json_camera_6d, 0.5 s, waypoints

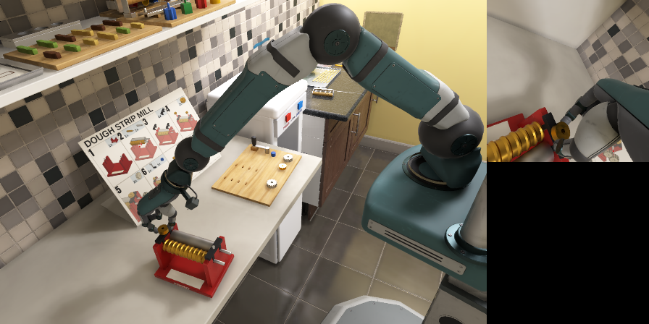R -205 166 813, 7 78 63, -99 11 -2, 10, tips 10 27 124, 16 61 125, 6 44 65. Base. Camera 1585, -8 -80 -59
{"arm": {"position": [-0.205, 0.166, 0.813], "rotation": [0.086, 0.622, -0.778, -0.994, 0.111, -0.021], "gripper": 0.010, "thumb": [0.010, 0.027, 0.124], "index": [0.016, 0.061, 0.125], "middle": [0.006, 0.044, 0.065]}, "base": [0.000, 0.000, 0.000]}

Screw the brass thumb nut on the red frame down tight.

{"arm": {"position": [-0.203, 0.165, 0.815], "rotation": [-0.372, 0.314, -0.874, -0.928, -0.162, 0.336], "gripper": 0.000, "thumb": [0.022, 0.052, 0.115], "index": [0.020, 0.038, 0.115], "middle": [0.006, 0.045, 0.062]}, "base": [0.000, 0.000, -0.001]}
